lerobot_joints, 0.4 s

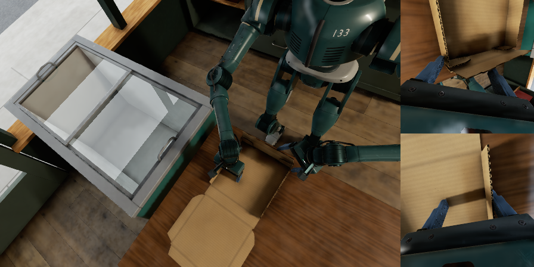R joints 65 11 -67 59 -127 86 43, 596 -77 837, 17 -2 -99, 1 -100 2, 83. L joints 67 50 -81 110 -92 55 36, 436 96 883, 9 -56 -83, -33 -80 50, 91. Torso joints 388. Base. Camera 772 148 1800, -24 -40 -88, -57 80 -20
{"right_j1.pos": 65.3, "right_j2.pos": 10.5, "right_j3.pos": -67.4, "right_j4.pos": 59.4, "right_j5.pos": -127.1, "right_j6.pos": 85.7, "right_j7.pos": 43.1, "right_grip.pos": 75, "left_j1.pos": 66.6, "left_j2.pos": 50.5, "left_j3.pos": -81.4, "left_j4.pos": 109.5, "left_j5.pos": -91.9, "left_j6.pos": 54.7, "left_j7.pos": 35.6, "left_grip.pos": 82, "t1.pos": 388.0, "forward.pos": 0.0, "left.pos": 0.0, "turn_left.pos": 0.0}

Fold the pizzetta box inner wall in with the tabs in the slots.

{"right_j1.pos": 65.0, "right_j2.pos": 9.6, "right_j3.pos": -68.6, "right_j4.pos": 57.5, "right_j5.pos": -127.8, "right_j6.pos": 85.8, "right_j7.pos": 42.5, "right_grip.pos": 75, "left_j1.pos": 70.0, "left_j2.pos": 42.5, "left_j3.pos": -82.0, "left_j4.pos": 97.8, "left_j5.pos": -87.1, "left_j6.pos": 63.4, "left_j7.pos": 25.5, "left_grip.pos": 82, "t1.pos": 387.2, "forward.pos": 0.0, "left.pos": -0.1, "turn_left.pos": 0.0}
